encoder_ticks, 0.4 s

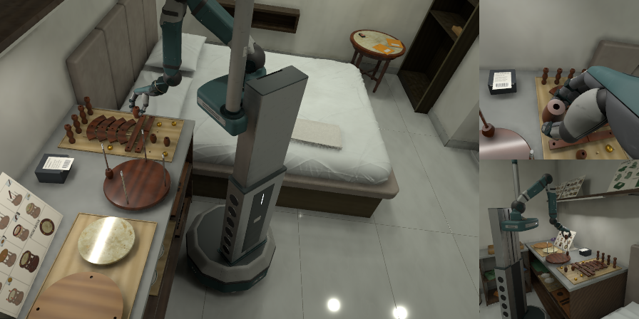R joints -45 43 136 -44 41, 360 349 1105, -11 46 -88, 97 23 0, 28, tips 15 24 124, 24 67 125, 6 68 125. Torso joints 930. Base. Camera -781 835 2048, 49 -51 -71, -63 -77 11
1535,2539,3591,1547,2516,28,15,24,124,24,67,125,6,68,125,930,0,0,2048

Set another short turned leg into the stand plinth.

1487,2602,3613,1463,2524,14,16,36,121,23,60,123,6,63,123,930,0,0,2048
